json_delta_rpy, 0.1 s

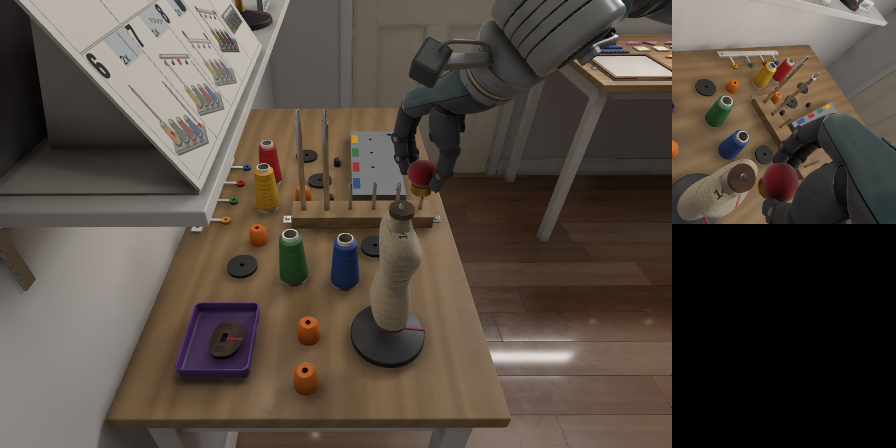R 444 -310 311, -1 1 -100, 62 -78 -1, 32, tips 15 24 125, 24 71 125, 6 71 125, -10 43 56, -22 41 51. Base. Camera 475 139 591, 13 -76 -63, -99 -16 -1

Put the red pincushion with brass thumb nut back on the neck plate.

{"arm": {"position": {"x": 2.8, "y": 2.5, "z": 0.1}, "grip": 0.18}}
